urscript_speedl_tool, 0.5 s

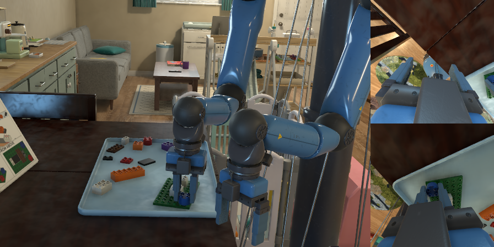R 20 513 1044, 0 100 0, -98 0 20, 30. L 134 486 848, 0 100 0, -64 0 77, 94. Base. Camera 547, 1 29 96, 100 -4 0

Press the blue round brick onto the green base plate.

speedl(in_tool([0.000, 0.000, 0.013, 0.00, 0.00, 0.00]), a=5) # right
rq_move(205) # right
speedl(in_tool([0.000, 0.000, 0.000, 0.00, 0.00, 0.00]), a=5) # left
rq_move(0) # left
set_base([0.000, 0.000, 0.000])
